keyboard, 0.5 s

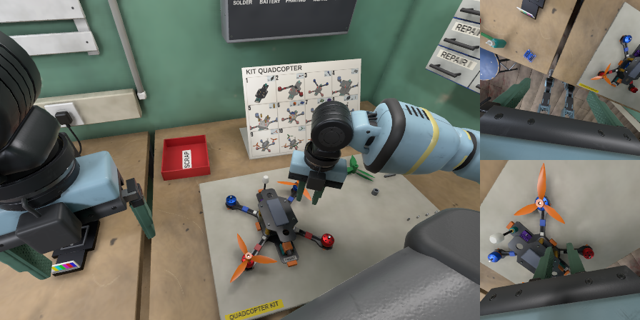R 164 447 346, -1 100 0, 96 1 -28, 26. L -176 272 135, 0 100 0, 91 0 42, 110. Base. Head -25 43. Camera 1369, 0 68 73, 100 0 0

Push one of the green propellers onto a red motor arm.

R> d88 r1 w75 q1
